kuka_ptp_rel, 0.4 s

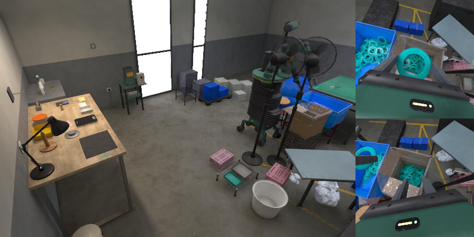R joints -44 13 -20 140 144 10 35, 445 -9 1045, 51 27 -82, 47 -88 0, 43. L joints 50 21 49 140 50 -16 121, 487 227 1035, 58 2 -82, 4 -100 0, 104. Torso joints 722. Base. Camera 1712 -2635 2080, -73 43 -53, 51 86 0

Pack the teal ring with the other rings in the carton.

R: PTP_REL {A1 -1.53, A2 1.26, A3 -1.70, A4 0.29, A5 1.92, A6 1.53, A7 -1.62}
L: PTP_REL {A1 0.24, A2 1.84, A3 0.43, A4 0.20, A5 -1.76, A6 -1.84, A7 1.02}
L: GRIP(94.5)
SET_torso({t1 -35.7})
